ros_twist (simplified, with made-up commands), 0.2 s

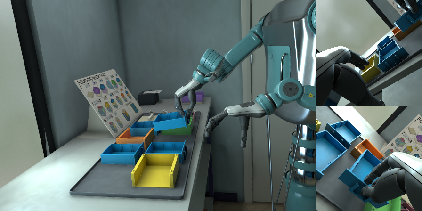R 492 49 912, 0 0 -100, 98 -19 0, 0, tips 14 41 123, 20 52 125, 1 53 124. L 388 243 883, 42 0 -91, -91 0 -42, 96, tips 15 12 123, 21 -106 124, 4 -106 125. Base. Camera 550 993 1184, 5 -97 -23, -100 -2 -9

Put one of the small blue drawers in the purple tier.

right_twist: {linear: {x: -0.009, y: -0.105, z: 0.029}, angular: {x: 0.04, y: 0.02, z: 0.00}}
right_gripper: {position: 0.000}
right_thumb: {thumb_x: 0.000, thumb_y: 0.000, thumb_z: 0.000}
right_index: {index_x: 0.000, index_y: 0.000, index_z: 0.000}
right_middle: {middle_x: 0.000, middle_y: 0.000, middle_z: 0.000}
left_twist: {linear: {x: 0.000, y: 0.000, z: 0.000}, angular: {x: 0.00, y: 0.00, z: 0.00}}
left_gripper: {position: 0.096}
left_thumb: {thumb_x: 0.000, thumb_y: 0.000, thumb_z: 0.000}
left_index: {index_x: 0.000, index_y: 0.000, index_z: 0.000}
left_middle: {middle_x: 0.000, middle_y: 0.000, middle_z: 0.000}
cmd_vel: {linear: {x: 0.000, y: 0.000}, angular: {z: 0.00}}
